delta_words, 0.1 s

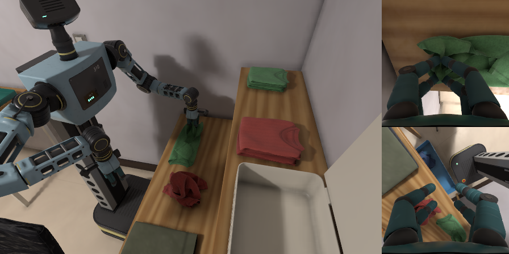R -333 695 486, -3 100 4, -70 -5 71, 33, tips 18 -24 131, 19 25 131, -19 24 131, -19 -24 131. L -23 854 955, 3 100 7, -25 7 -97, 0, tips 19 0 130, 19 -16 131, -19 -18 129, -19 -2 128. Base. Camera 921, -3 67 74, 100 5 0

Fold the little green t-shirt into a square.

R right 0 tipaway 0 close 1i500500500m500500500r500500500 L left 2 up 13 near 8 tipnear 1 tipright 2t500476483i500538475m500534480r500470475 B500500500
